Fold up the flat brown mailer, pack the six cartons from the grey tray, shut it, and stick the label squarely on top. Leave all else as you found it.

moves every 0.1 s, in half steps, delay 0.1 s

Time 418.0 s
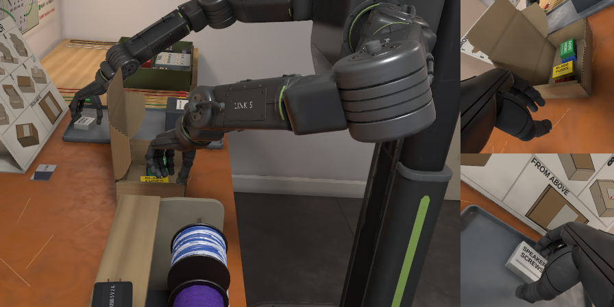C524 R409636579500600501401499514052t513507605i518571606m503571605r489572602l477573591e495554597 L481608456494600507568509427020t512477604i518445605m503444605r489444602l477442591e544539383

hold
hold
R504498501
hold
hold
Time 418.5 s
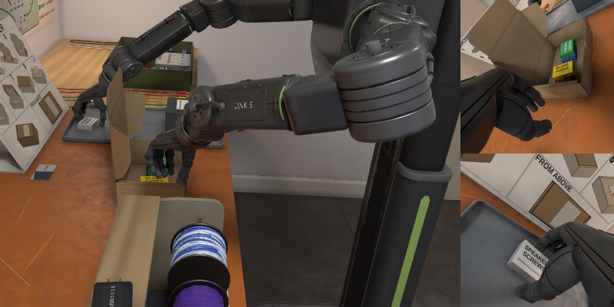C524 R411637579500600500401500514052t513507605i518571606m503571605r489572602l477573591e495554599 L481608456494600507568509427020t512477604i518445605m503444605r489444602l477442591e544539383

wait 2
Rt500503500i500496500m500495500r500495500l500494500
hold
Rt500503500m500495500r500495500l500494500
Rt500503500i500495500m500495500r500495500l500494500
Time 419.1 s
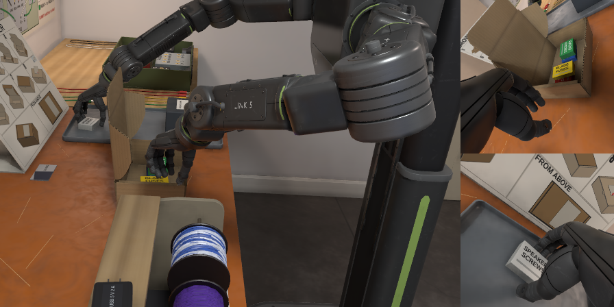C524 R411637579500600500401500514046t513509605i518568606m503567605r489568602l477568591e495553599 L481608456494600507568509427020t512477604i518445605m503444605r489444602l477442591e544539383

Rt500503500i500495500m500495500r500495500l500494500
Rt500503500i500495500m500495500r500495500l500494500
Rt499504500i500494500m500495500r500495500l500494500
Rt499500500i500494500m500495500r500494500l500495500
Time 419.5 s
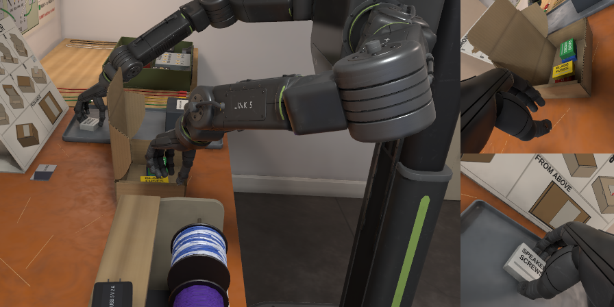C524 R411637579500600500401500514038t513512605i518563606m503562605r489562602l477560591e495553599 L481608456494600507568509427020t512477604i518445605m503444605r489444602l477442591e544539383

Rt500504499i500497499m500499499r500495500l500498500
Rt501510498i500497499r500499500
Rt501517497i500495498m500499499r500498499
Ri500494499
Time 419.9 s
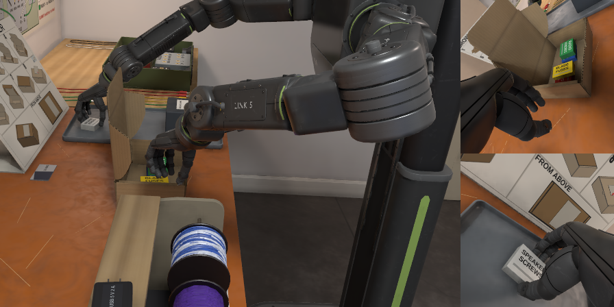C524 R411637579500600500401500514036t513512604i518561605m503561605r489559603l477557591e495553599 L481608456494600507568509427020t512477604i518445605m503444605r489444602l477442591e544539383

Rt500515497i500491498m500495499l500499500
Rt500515498r501498499
R503486499
R503462499
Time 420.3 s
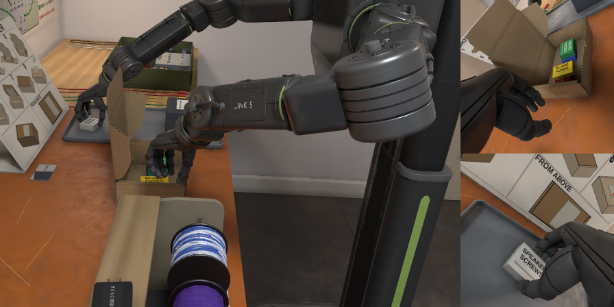C524 R411637579500600500401500514035t514513604i518561605m503560605r489559602l477557591e496553599 L481608456494600507568509427020t512477604i518445605m503444605r489444602l477442591e544539383

R502430501e505452518
R504398501
R514384497
R532390487500498500500
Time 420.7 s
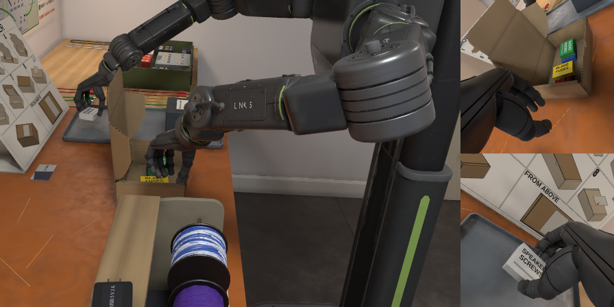C524 R411624579499600500401499514035t514513605i518561605m503560605r490560602l477556591e497544604 L481608456494600507568509427020t512477604i518445605m503444605r489444602l477442591e544539383

R561414473498492499500
R593442456498488499500e546460554
R620466444499486497500e549472553
R635484440501484498500e548482548
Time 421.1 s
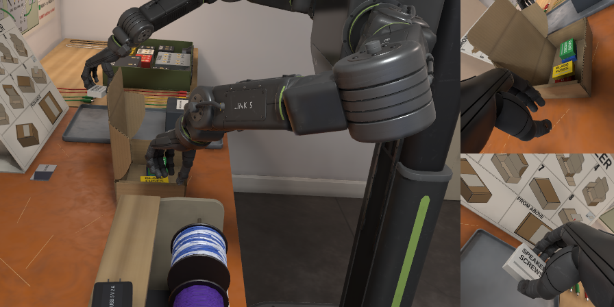C524 R420610575499600500401499510035t514513605i518561605m503560605r490560602l477556591e503537611 L481608456494600507568509427020t512477604i518445605m503444605r489444602l477442591e544539383

R640492436499482497500e543490540
R641494434499482497500
R641496434499482497500
R641496434499484497500
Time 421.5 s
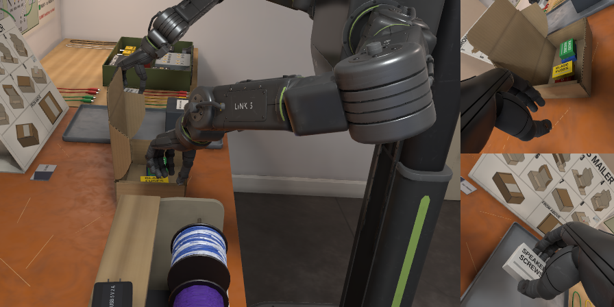C524 R444608564499600500400499500035t514513605i518561605m503560605r490560602l477556591e511535619 L481608456494600507568509427020t512477604i518445605m503444605r489444602l477442591e544540383

R636496431499484497500e509506508
R624498423499484497500e486502488
R602502409498484499500
R577506393499486497500
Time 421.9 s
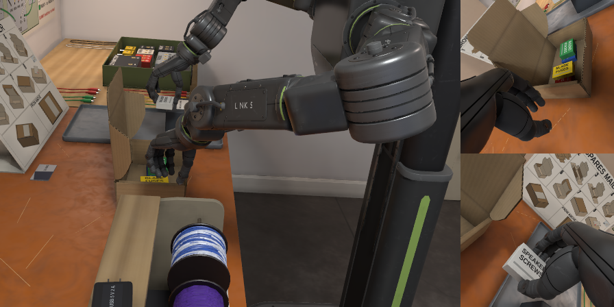C524 R467607552499600500400499491035t514513605i518561605m503560605r490560602l477556591e514536621 L481608456494600507568509427020t512477604i518445605m503444605r489444602l477442591e544540383

R549510377499490497500e405510400
R524512365498492499500t499515498r500499500e398506374
R503516356500494500500e401494347
R490520355e416480333
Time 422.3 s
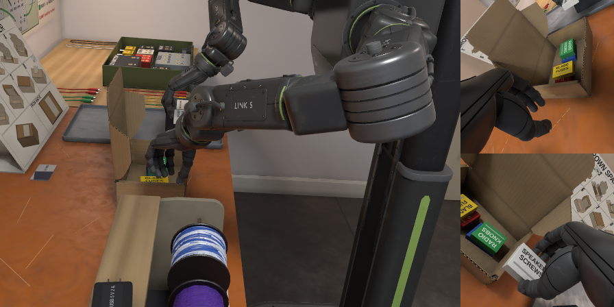C524 R477609528499600500401500483035t513513605i518561605m503560605r490560602l477556591e495537599 L481608456494600506568509427020t512477604i518445605m503444605r489444602l477442591e543540383

R477526356500496500500e436486334
R465532360e457508350
R463540381e474530383
R465544415497500501500e485544416
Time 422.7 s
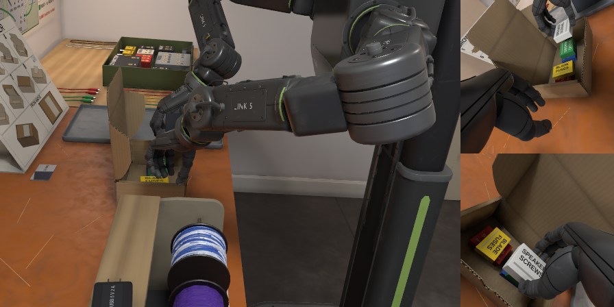C524 R474613505500600501402500482035t513513605i518561605m503561605r490560602l477556591e486536577 L481608456494600506568509427020t512477604i518445605m503444605r489444602l477442591e544540383

R472548451e495552456
R477550480
R485548497
R493540503
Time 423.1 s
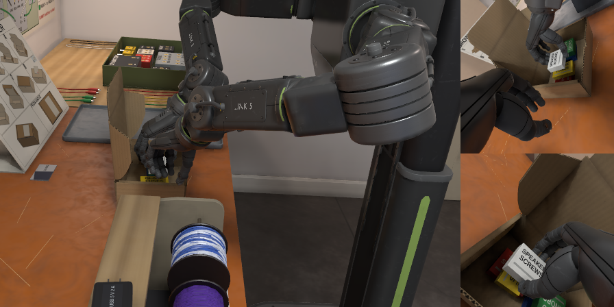C524 R468622493500600501402500482035t513513605i518561605m503561605r490560602l477556591e485544565 L481608456494600507568509427020t512477604i518445605m503444605r489444602l477442591e544540383

R498526503
R501514503
hold
hold
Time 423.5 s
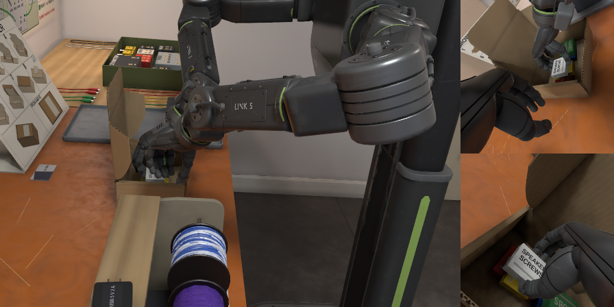C524 R467628493500600500402500482035t513513605i518561605m503561605r490560602l477556591e485549565 L481608456494600507568509427020t512477604i518445605m503444605r489444602l477442591e544540383

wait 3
R501498503
R499498504
Rt501515497m501496499r500498499
hold
